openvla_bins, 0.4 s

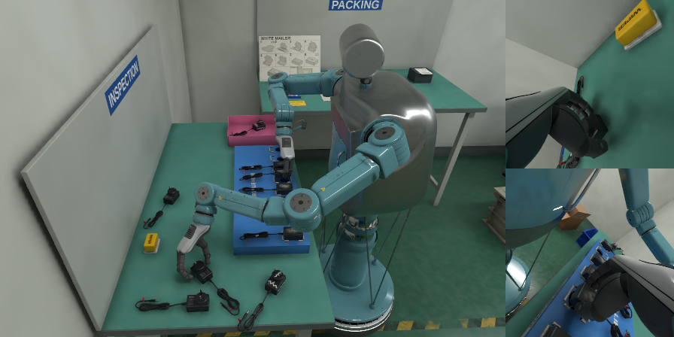R 131 10 1315, -3 82 57, 4 57 -82, 33, tips 15 22 124, 20 70 125, 5 70 125. L -164 294 1008, 24 91 34, 71 -40 58, 55, tips 15 -12 124, 21 -82 125, 4 -82 125. Base. Camera 838, 0 -82 -57

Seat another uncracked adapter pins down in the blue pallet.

129 132 130 128 128 128 49 128 128 128 128 128 128 128 128 128 128 128 128 128 128 128 72 128 116 128 128 141 128 128 141 128 128 128 128
